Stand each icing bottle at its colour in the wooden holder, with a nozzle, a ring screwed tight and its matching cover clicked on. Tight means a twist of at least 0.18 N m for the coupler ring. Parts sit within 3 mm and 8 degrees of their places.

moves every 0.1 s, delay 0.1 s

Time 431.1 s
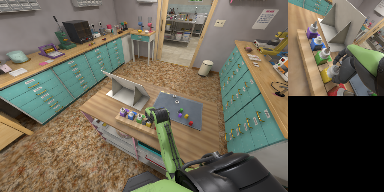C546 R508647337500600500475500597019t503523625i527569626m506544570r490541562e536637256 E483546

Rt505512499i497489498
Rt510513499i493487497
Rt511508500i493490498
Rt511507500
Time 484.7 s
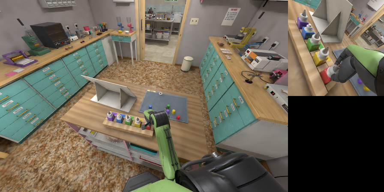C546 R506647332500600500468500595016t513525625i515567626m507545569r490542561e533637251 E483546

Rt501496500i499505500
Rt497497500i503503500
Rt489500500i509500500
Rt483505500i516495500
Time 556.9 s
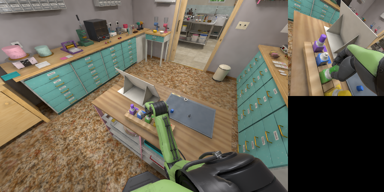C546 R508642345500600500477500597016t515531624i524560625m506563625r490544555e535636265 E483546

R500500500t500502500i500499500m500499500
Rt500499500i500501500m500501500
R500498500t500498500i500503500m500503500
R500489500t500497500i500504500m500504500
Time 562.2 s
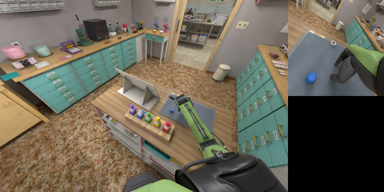C546 R576660367500600500577500564016t515525624i515569625m506543575r490540566e576621279 E483546

R502500499500500500500 B500500458
B500500470
hold
R497500501
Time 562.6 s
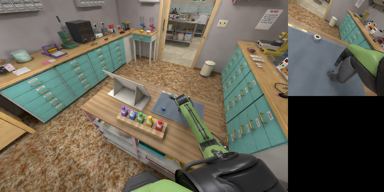C546 R576660367500600500577500564016t515525624i515569625m506543575r490540566e576621279 E483546

R498500501
hold
hold
R502509501500498500500
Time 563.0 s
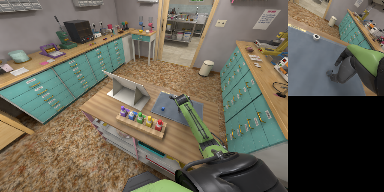C546 R576660367500600500576500564016t515525624i515569625m506543575r490540566e576621279 E483546

R502517502500496500500
R501520501500495500500
R501517500500495500500
R500514499500496500500
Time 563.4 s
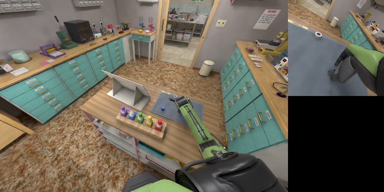C546 R577665368500600500573500568016t515525624i515569625m506543575r490540566e576622278 E483546

R500511499500497500500
hold
R499502500
hold
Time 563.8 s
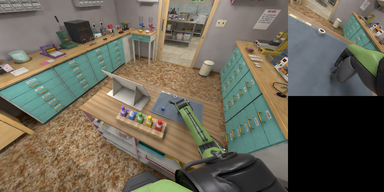C546 R577670368500600500570500571016t515525624i515569625m506543575r490540566e575622277 E483546

hold
R500500500t500504500i500497500
Rt500505500i500496500
Ri500496500
Rt500504500i500496500
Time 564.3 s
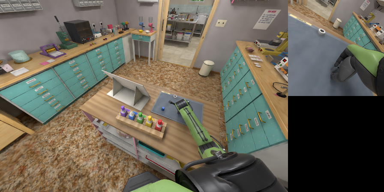C546 R577670368500600500570500571012t515528624i515566625m506543575r490540566e575622277 E483546

Rt500503500i500496500
Rt500503500i500495500
Rt500504500i500495500
Ri500495500
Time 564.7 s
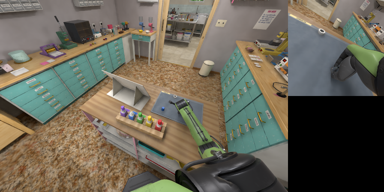C546 R577670368500600500570500571006t515532624i515562626m506543575r490540566e575622277 E483546

Rt500501499i500498499
Rt501505498i501494498m500500497r500500498
Rr500500497
Rt501506499m500500497
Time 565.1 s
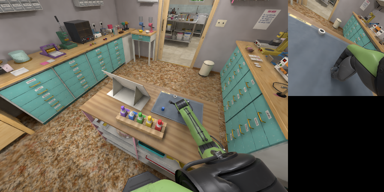C546 R577670368500600500570500571005t515532624i516560625m506544573r490540565e575622277 E483546

Rm500500497r500500497
Rm500500497r500500497
Ri501494499m500500497
R500498500
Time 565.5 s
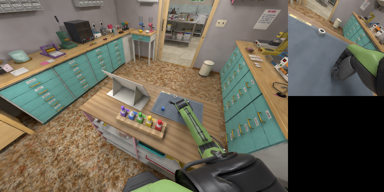C546 R577670368500600500570500571005t515533624i516561625m506544570r490540561e575622277 E483546

R500490500500502500500m500500497r500501498
R499479500500505500500
R495469498500506500500
R489465494500505500500
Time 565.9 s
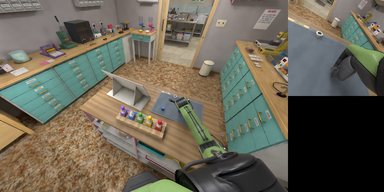C546 R576664367500600500574500568005t515533624i516560626m507544567r490541559e576622277 E483546

R479466489500499500500
R469470483500493500500
R464474480500488500500
R463475480500486500500
